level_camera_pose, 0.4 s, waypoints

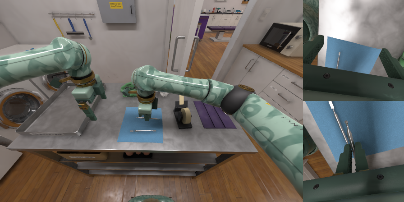R -20 390 281, 0 100 -1, 8 1 100, 8. L -223 319 287, 0 100 -1, -1 1 100, 110. Base. Head 0 45. Camera 477, 0 71 71, 100 0 0
R495597320500600499508501600008 L444580322500600499499501600110 B500500500 E500500

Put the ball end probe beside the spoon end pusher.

R486608320500600500499500600006
